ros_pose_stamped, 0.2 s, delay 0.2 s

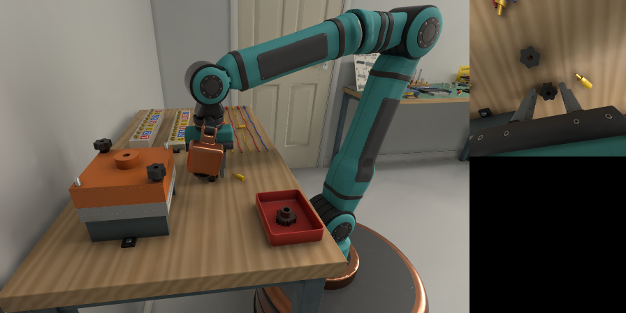R 418 189 23, 0 0 -100, -96 -26 0, 46. Camera 273 731 349, 14 -88 -45, -99 -15 -1
pose: {position: {x: 0.4184, y: 0.1892, z: 0.0233}, orientation: {x: -0.795, y: 0.606, z: -0.002, w: 0.000}}
gripper: {position: 0.0458}

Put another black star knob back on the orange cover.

pose: {position: {x: 0.4183, y: 0.1890, z: 0.0303}, orientation: {x: -0.800, y: 0.599, z: -0.002, w: 0.000}}
gripper: {position: 0.0203}
